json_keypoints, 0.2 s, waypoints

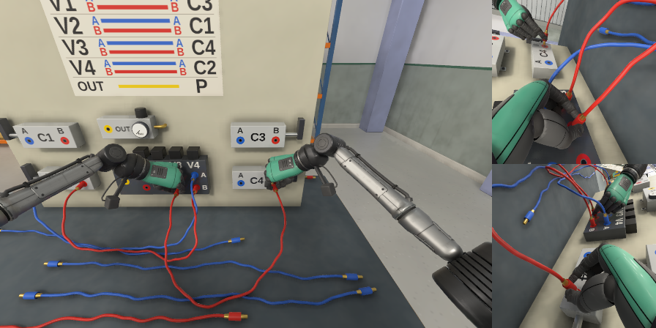R 677 -89 139, 53 2 -85, -5 100 0, 2, tips 12 35 124, 16 59 125, 7 45 62, -10 44 55, -22 42 51. L 684 223 119, 58 1 -81, -2 100 0, 1, tips 15 -36 124, 17 -59 125, 7 -45 63, -11 -43 55, -23 -42 51. Base. Head 0 22. Camera 138 0 502, 89 0 -46, 0 -100 0
{"right": {"points": [613.4, -91.6, 241.3, 677.3, -99.7, 139.5, 676.3, -78.1, 139.4], "thumb": [12.1, 35.2, 124.2], "index": [15.7, 58.7, 125.1], "middle": [6.7, 45.1, 62.3], "ring": [-10.4, 43.7, 55.2], "little": [-22.2, 42.4, 50.6]}, "left": {"points": [614.0, 221.9, 216.7, 683.8, 232.9, 119.2, 684.1, 212.1, 119.3], "thumb": [14.6, -36.0, 124.0], "index": [16.9, -58.7, 125.0], "middle": [6.6, -45.0, 62.6], "ring": [-10.6, -43.4, 55.4], "little": [-22.5, -42.2, 50.7]}, "base": [0.0, 0.0, 0.000], "head": [0.002, 0.383]}

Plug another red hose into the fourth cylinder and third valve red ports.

{"right": {"points": [617.0, -86.7, 242.3, 677.1, -99.6, 138.8, 678.2, -79.7, 138.9], "thumb": [15.6, 51.7, 118.7], "index": [18.2, 41.9, 119.0], "middle": [6.4, 44.8, 62.4], "ring": [-9.9, 44.1, 55.0], "little": [-21.9, 42.4, 51.0]}, "left": {"points": [614.7, 221.8, 216.4, 684.4, 232.5, 118.9, 684.8, 212.5, 118.9], "thumb": [20.6, -71.0, 106.0], "index": [22.9, -24.7, 106.0], "middle": [6.6, -45.0, 62.8], "ring": [-10.3, -42.9, 55.5], "little": [-22.1, -42.1, 51.0]}}
